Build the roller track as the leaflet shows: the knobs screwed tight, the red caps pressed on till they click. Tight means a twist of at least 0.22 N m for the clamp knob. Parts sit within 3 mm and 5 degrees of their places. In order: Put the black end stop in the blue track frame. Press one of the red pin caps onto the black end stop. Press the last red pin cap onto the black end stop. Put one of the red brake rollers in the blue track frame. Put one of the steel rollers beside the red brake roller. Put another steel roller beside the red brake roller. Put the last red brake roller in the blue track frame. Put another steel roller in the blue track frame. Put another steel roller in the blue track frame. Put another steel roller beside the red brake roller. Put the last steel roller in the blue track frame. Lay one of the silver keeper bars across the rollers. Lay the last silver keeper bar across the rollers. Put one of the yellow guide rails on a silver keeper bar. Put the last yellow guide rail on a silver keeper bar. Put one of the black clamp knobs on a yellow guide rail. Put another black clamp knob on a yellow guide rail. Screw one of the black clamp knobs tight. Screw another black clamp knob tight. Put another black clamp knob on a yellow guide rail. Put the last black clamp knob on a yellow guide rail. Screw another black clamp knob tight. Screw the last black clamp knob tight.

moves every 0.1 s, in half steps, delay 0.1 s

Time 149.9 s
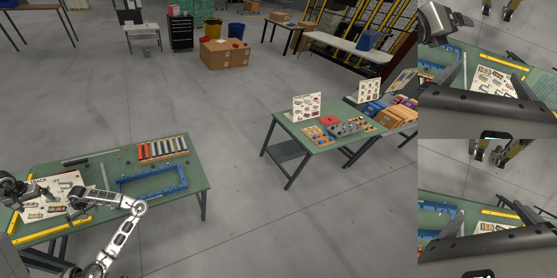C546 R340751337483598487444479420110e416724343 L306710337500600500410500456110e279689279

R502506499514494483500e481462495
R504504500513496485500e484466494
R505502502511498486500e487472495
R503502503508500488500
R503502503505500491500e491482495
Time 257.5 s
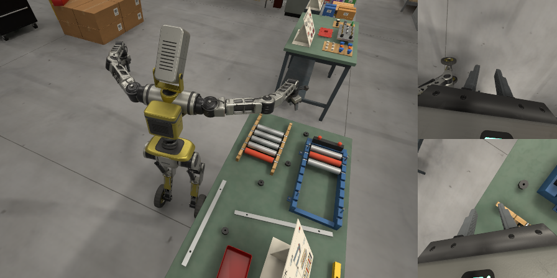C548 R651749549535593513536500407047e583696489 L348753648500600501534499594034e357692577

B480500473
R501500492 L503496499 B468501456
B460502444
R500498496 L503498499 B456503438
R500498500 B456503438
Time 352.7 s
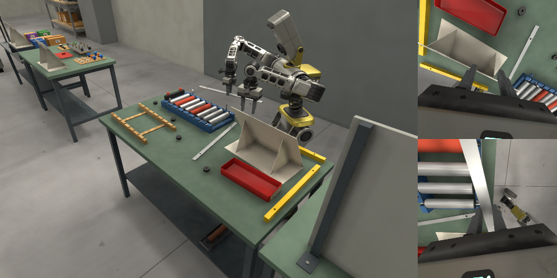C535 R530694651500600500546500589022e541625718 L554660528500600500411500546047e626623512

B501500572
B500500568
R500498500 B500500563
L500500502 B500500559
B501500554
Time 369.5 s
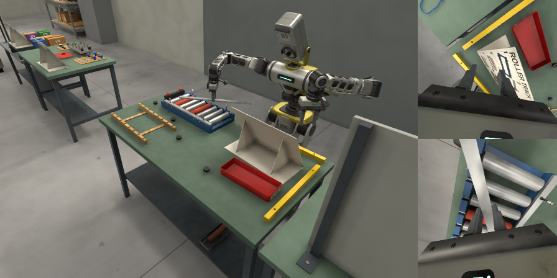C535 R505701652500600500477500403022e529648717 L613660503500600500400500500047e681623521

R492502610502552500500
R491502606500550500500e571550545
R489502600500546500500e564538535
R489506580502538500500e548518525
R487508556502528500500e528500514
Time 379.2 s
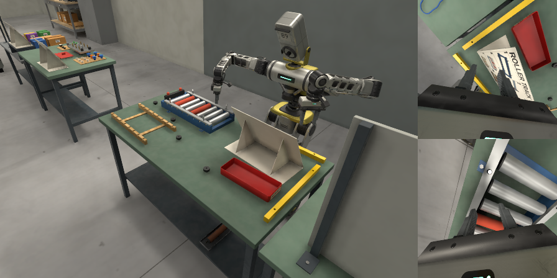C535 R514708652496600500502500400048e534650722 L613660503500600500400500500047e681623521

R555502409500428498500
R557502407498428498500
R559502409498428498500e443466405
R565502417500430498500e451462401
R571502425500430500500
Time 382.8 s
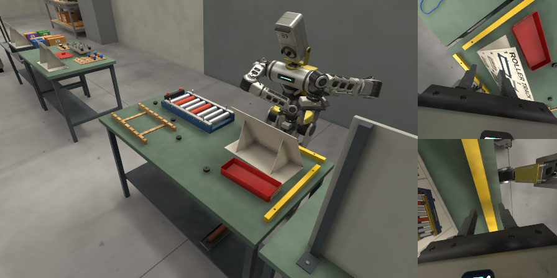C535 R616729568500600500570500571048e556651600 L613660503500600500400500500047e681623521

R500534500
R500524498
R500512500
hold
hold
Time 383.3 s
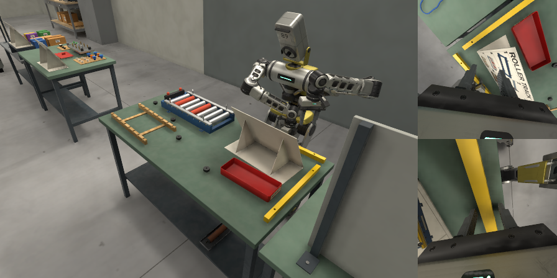C535 R616735568500600500570500571048e556654600 L613660503500600500400500500047e681623521

R500500500500500500460
R500500500500500500460
R500500500500500500461
hold
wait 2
R500478500
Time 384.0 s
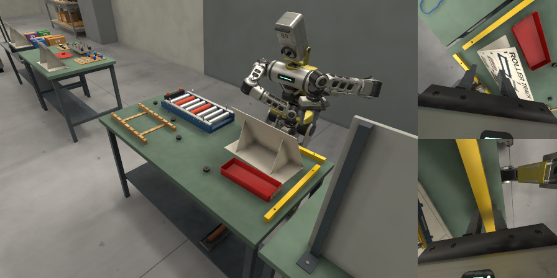C535 R616735568500600500570500571024e556654600 L613660503500600500400500500047e681623521

R500456500
R500446500
R500450500
R500468500
hold
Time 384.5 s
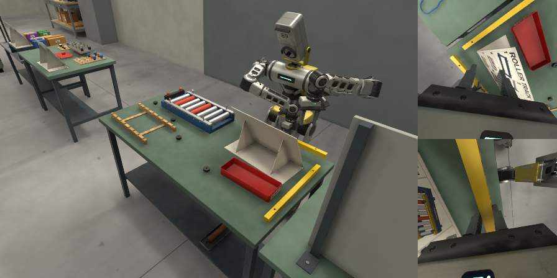C535 R616724568500600500570500571024e555648600 L613660503500600500400500500047e681623521

R500498500
hold
B499500499
B492500489
B478501473
L500498504 B464501456
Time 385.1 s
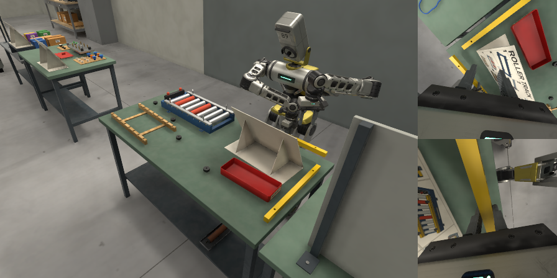C535 R616724572500600500573500568024e556648606 L611660506500600501400500504047e679623522

R502496504 B455502445
L500498504 B452502441
L498500500 B456502445
B465502456
L500502498 B478501473
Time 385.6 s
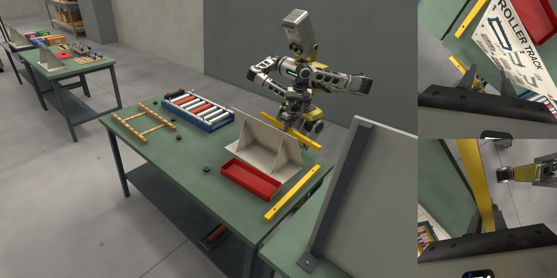C535 R622723592500600500585500552024e570648637 L604659529500600500403500524047e673623530

hold
L500502496
hold
hold
hold
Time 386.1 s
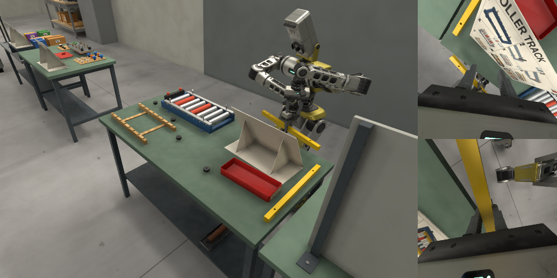C535 R623723593500600500586500551024e572648639 L603660530500600500403500525047e673623530

hold
hold
R490478508500508500500
R478454520500516500500
R464434527500524500500
R458422531500528500500
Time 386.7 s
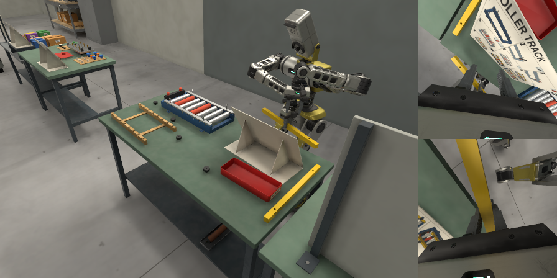C535 R620719595500600500589500545024e569645642 L604660531500600500403500525047e673623530

R453414535500530500500
R453412537502532500500
R451410537502534500500
R451412539500534500500
R449418541500536500500
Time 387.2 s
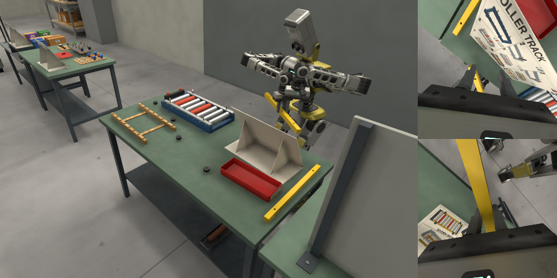C535 R607693606500600500599500513024e557629660 L603660531500600500403500525047e673623530

R445430543500538500500
R437448547500542500500e477470578
R431468553502546500500e477480586
R425484557502550500500e479492588
R423494561500552500500e481502594
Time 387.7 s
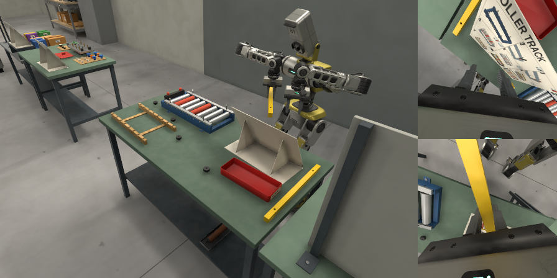C535 R590679619500600500596500473024e550623683 L604660531500600500403500525047e673623530

R421498563500554500500e487506596
R421500563502554500500e493508592
R423498561502554500500e499510586
R423498561500554500500e505512584
R421498561500554502500e509514580
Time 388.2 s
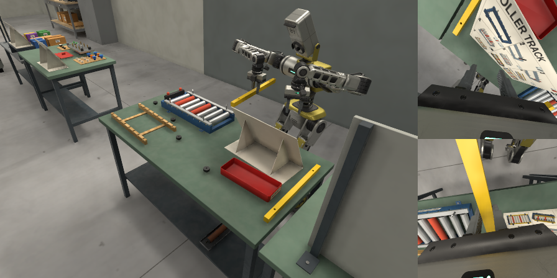C535 R568679637500600500569500428024e549626709 L603660531500600500403500525047e673623530

R421498561500554502500e513514572
R423498561502552500500e515514566
R423498561502552500500e515516560
R421498561500554500500e517514554
R421498561500554500500e517512546
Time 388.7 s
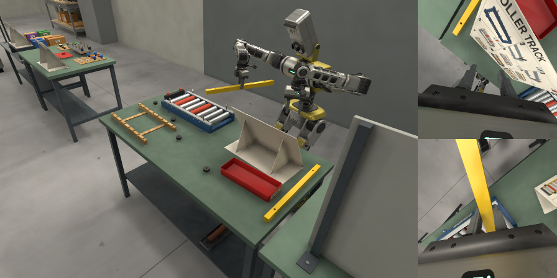C535 R548679652500600500528500404024e552630724 L603660531500600500403500525047e673623530

R423502561500554502500e515514538
R425506561502552502500e514514532
R425518559502550500500e512516528
R427530557500550500500e508516520
R429546555500548502500
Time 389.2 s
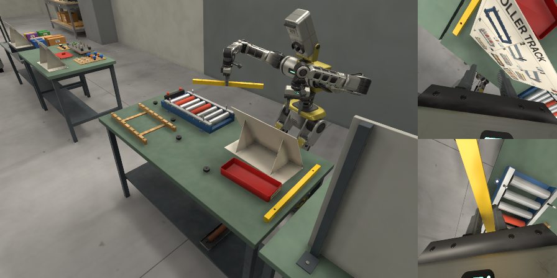C535 R526681669501600500477500403024e556634734 L604660531500600500403500525047e673623530

R431556553500546502500
R435560551500546500500
R437558547500542502500
R444550533500532502500
R456540519500522502500
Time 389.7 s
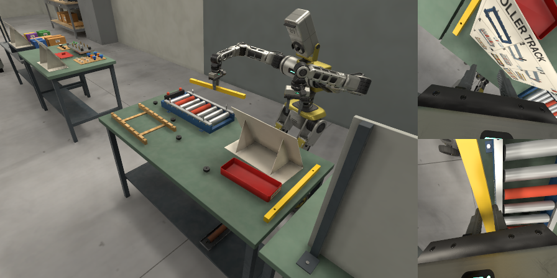C535 R507696684501600500436500423024e556640737 L603660531500600500403500525047e673623530

R470526506500512502500
R484516496
R494510494500500500500
R498504498
hold
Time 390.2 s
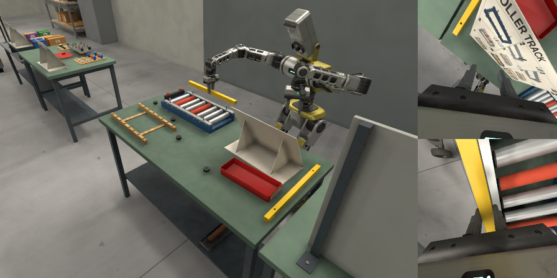C535 R500704686500600500428500431024e554642733 L603660531500600500403500525047e673623530

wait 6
R500498498
hold
hold
hold
R494498494
R490500488
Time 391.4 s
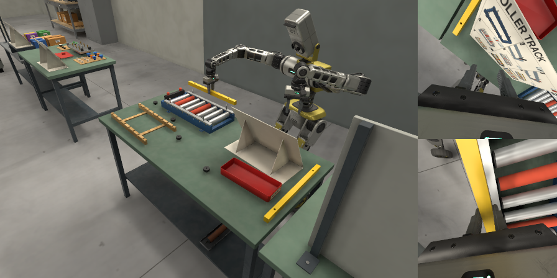C535 R500704686500600500428500431024e554642732 L603660531500600500403500525047e673623530

R486502484500498500500
R484502482
R488504484500498500500
R492504490
R496506496
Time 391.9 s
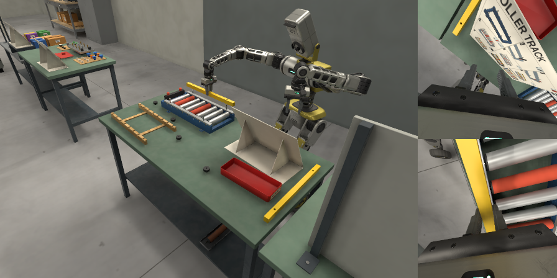C535 R496706682501600500429500430024e551643728 L603660531500600500403500525047e673623530

R498508500
R500510502
R502510500
R500508502
R498508502
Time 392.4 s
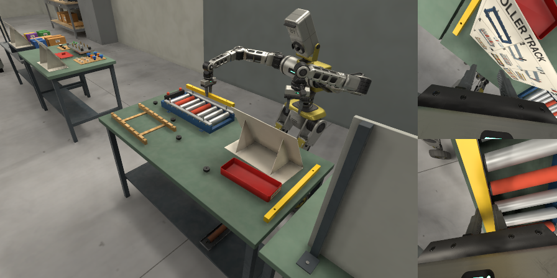C535 R496708681501600499429500430024e551644727 L603660531500600500403500525047e673623530

hold
hold
R500500502
R500496502504500504500
R498490500
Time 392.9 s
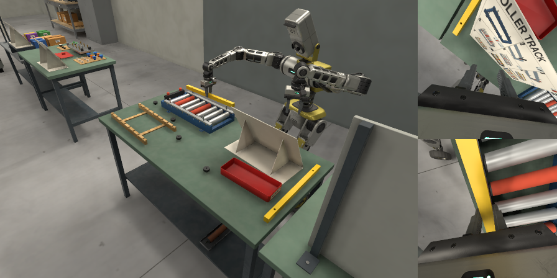C535 R496708681501600499429500430024e551644727 L603660531500600500403500525047e673623530

R498488500
hold
hold
R500502500500500500500
R500508500e498494496
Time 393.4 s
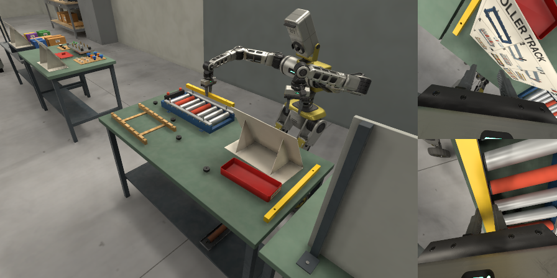C535 R496707682500600500429500430024e551643727 L603660531500600500403500525047e673623530

R500508500e498494496
R498506500
hold
hold
hold
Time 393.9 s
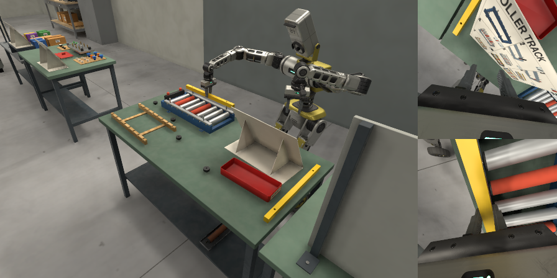C535 R496709682500600501429500429024e551643727 L603660531500600500403500525047e673623530

R500500498
hold
R500504498
R500508500502502502500
R500510500
R500510498
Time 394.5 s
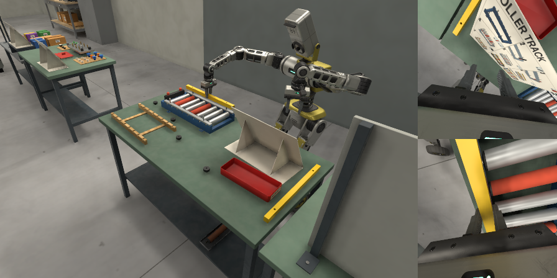C535 R496711682499600502429501430024e551643726 L603660531500600500403500525047e673623530

hold
R498500500
R498498500
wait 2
R500506500
R500514500
